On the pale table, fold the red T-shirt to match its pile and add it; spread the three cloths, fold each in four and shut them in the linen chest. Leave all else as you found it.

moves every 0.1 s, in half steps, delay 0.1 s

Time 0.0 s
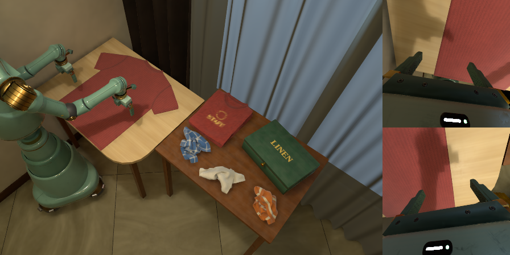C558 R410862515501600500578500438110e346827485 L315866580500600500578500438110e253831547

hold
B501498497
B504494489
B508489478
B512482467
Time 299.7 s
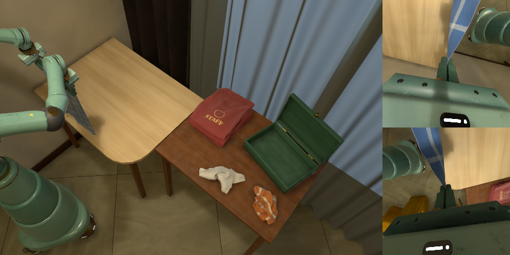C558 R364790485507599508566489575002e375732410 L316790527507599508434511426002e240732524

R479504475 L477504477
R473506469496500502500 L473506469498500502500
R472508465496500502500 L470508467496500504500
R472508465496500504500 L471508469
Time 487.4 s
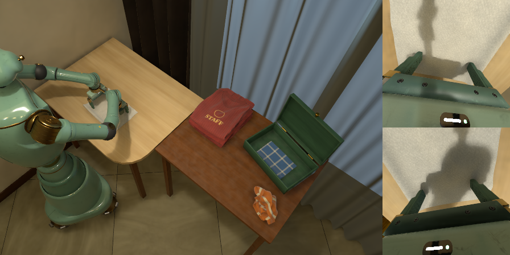C558 R395900525500600501567500575110e399827455 L359900557500600500434500425110e290826553

L500500500
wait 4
R500500500
R500502500 L500502500
R498504500 L500504500
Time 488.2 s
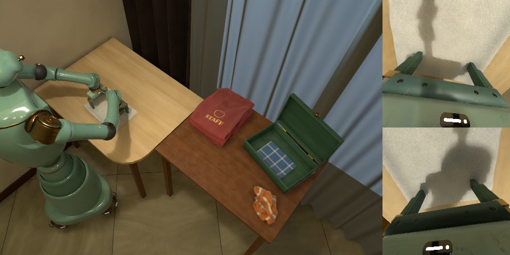C558 R395901525500600501567500575110e399827455 L359901557500600500434500425110e290826553

L500504498
R498504498 L498504498
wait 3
R500504502500496500500 L498504496498498500500
R502502504498492500500 L494504494498492500500
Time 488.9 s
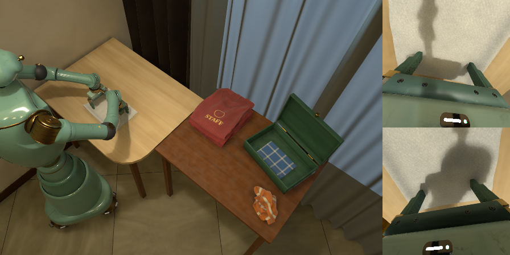C558 R395901525500600501566500575110e398827456 L359901557500600500434500425110e290826553

R506502508498484498500 L489504488498486500500
R509504514500478500500 L487504485500480500500
R509502518500474500500 L483504481500474500500
R509502520500472500500 L483504479498470502500
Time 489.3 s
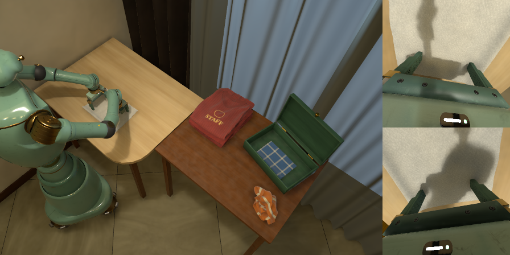C558 R396901527500600500558500581110e398826458 L358901555501600500441501419110e288827553

R509502520500470500500 L483504477498468502500
R509502520500468500500 L483504473500468500500
R505502520500468500500 L483504471500468500500
R503502522500468500500 L485504469498468502500
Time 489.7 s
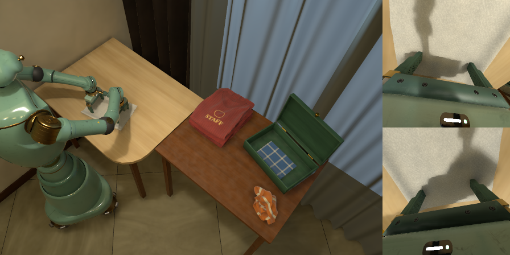C558 R398901531500600500539500592110e396824463 L355901550501600500461501408110e284829552

R501502520500468500500 L485504469498468502500
R499502520500468500500 L487504469498468500500
R495502520500468500500 L487504469500468500500
R493502518500468500500 L486504467498468502500
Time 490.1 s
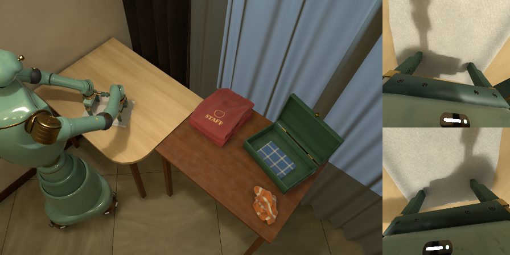C558 R399901536500600500517500599110e393822468 L352901544501600500483500401110e281832551

R493502516500468500500 L488504465498470502500
R491502516500468500500 L490504462498468502500
R487502517500468500500 L490504462498468500500
R485502517500468500500 L492504462498468500500
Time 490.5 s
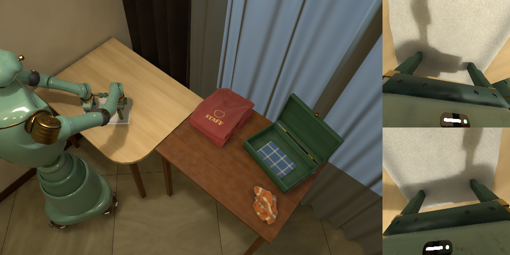C558 R397901540500600500493500600110e390820473 L350901537500600500506500400110e279834548

R483502515500470500500 L492504462498468500500
R481502513500468500500 L492504460498468502500
R479502513500468500500 L494504460498470502500
R477502513500468500500 L496504460498468500500
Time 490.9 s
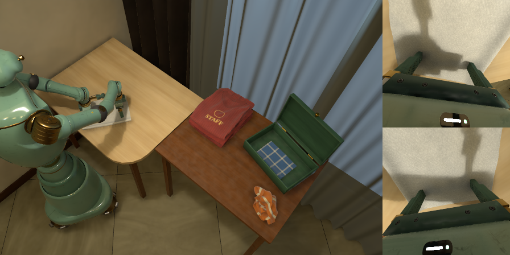C558 R393901543500600500468500595110e385818477 L348901528500600500532500405110e278838543

R476502509500468500500 L496504460498468500500
R472502507500468500500 L496504462498468500500
R470502507500468500500 L496504460498468500500
R468502505500468500500 L496502460498470500500
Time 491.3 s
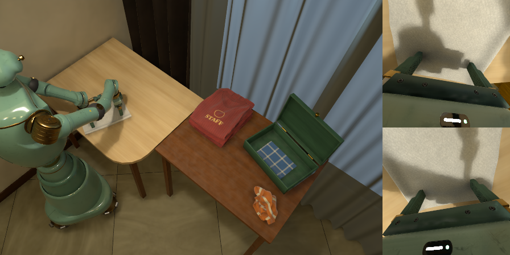C558 R389901545500600500449500586110e383818479 L348901522500600500551500414110e278840539

R466502504500468500500 L498502460498468500500
R466502502500468500500 L500504462498468500500
R470502499500472500500 L500504466498472500500
R476502499500480500500 L499502474498480500500
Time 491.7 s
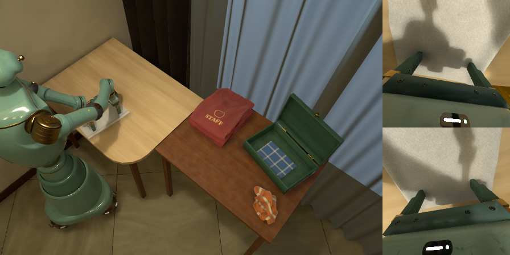C558 R381901546501600500429500570110e380819479 L348901513500600500571500429110e278843532

R484504499500488500500 L499502484498488500500
L500504492
hold
hold
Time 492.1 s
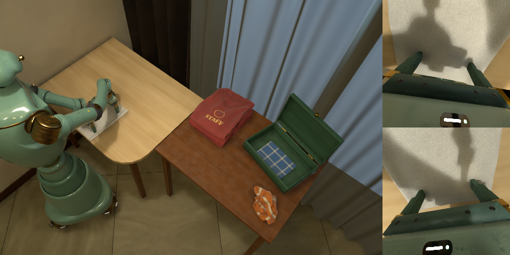C558 R379901546501600500424500565110e380820479 L348901511500600500576500435110e278844531

R498496498 L500496496
R498488498 L500488496
R498476500498500502500 L500476498500498500500
R500468500500502502497 L500466500500500500497
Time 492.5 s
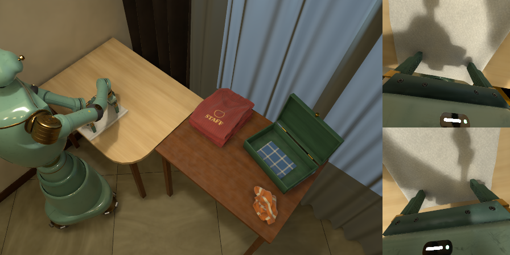C558 R379899546500600500424500565110e381820478 L348899510500600499576500435110e278844530

R502464498500508502500 L498464502500508500500
R506464496500516502494 L496464506500516500495
R516464491498526500500 L493464516500524500500
R523466487498532500495 L487466527500532500494
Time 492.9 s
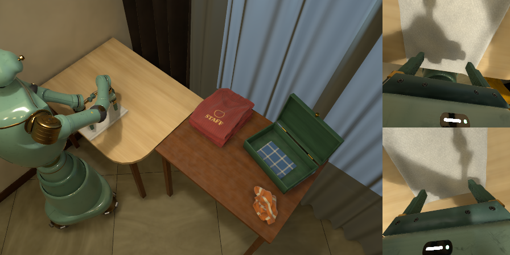C558 R380891545499600500432500574101e387819475 L347891512500600500568499427102e278843533

R527468485500534500500 L486470533500534500500
R531472483500534500496 L488472537500536500497
R527478481498534500500 L490478537500536500500
R523484481498536500497 L492484536500534502496
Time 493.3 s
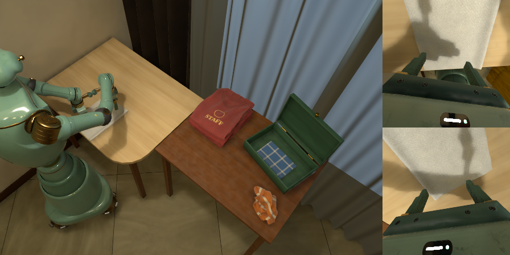C558 R386885542499600500453500588092e394819471 L344885519501600499546499411093e275839541

R519486481498536500500 L494488536500534502500
R519488481500534500497 L498488540500534500497
R519490481500534500500 L500490540500534500500
R515492481498534500496 L502492542500534500497
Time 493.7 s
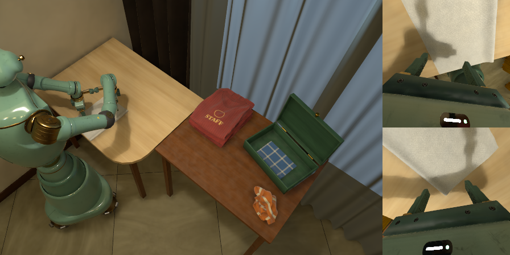C558 R391882538499600500479500598086e398819466 L344882528500600499522499402086e274836547

R513492481498534500500 L504492542500534500500
R513494483500534500497 L508492540500534500497
R511494485500534500500 L512494537500534500500
R507494488498534500497 L518494535500534498497
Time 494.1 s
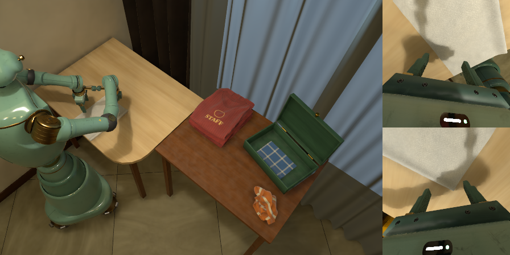C558 R393881534499600500505500600079e401820462 L346881537500600499496499400080e275833551

R503494488498534500500 L520494535502536498500
R502494490500534500497 L522494535502536500496
R504496490500536500500 L524496535500534500500
R504496490498536500497 L528496535500534500500
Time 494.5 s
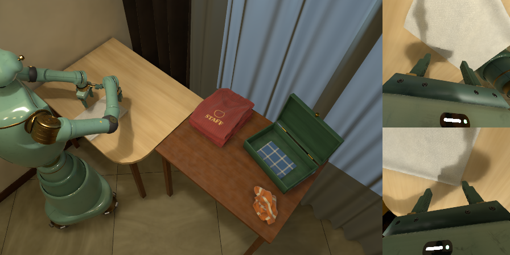C558 R394880532499600500531500595073e402820460 L350880545500600499469499405073e279830554

R500496490498534500500 L528496537500534500500e524494501
R498494490500534500497e512496491 L528494539500534498494
R498496490500534500500 L528496539502534498500
R498496490500532500500 L530496537502534498500
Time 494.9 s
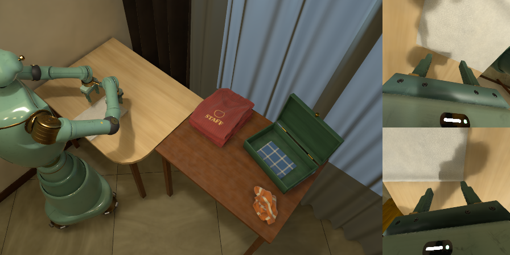C558 R394879530500600500552500586067e404820459 L356879552500600499449499414067e283829554

R496498492500526500500 L523498531500528500500
R498498496500518500500 L517498521500518500500
R498500498498510500500 L508498510
L502498504502502498500
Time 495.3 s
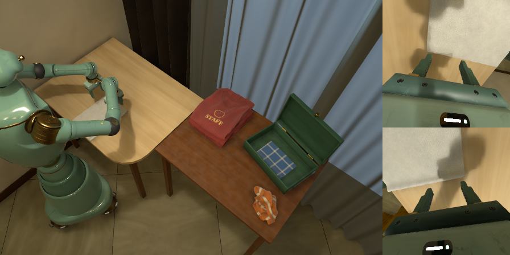C558 R394879529499600499566501575067e404820458 L361879558500600499434499425067e288826555

hold
hold
B499500500
B492500500
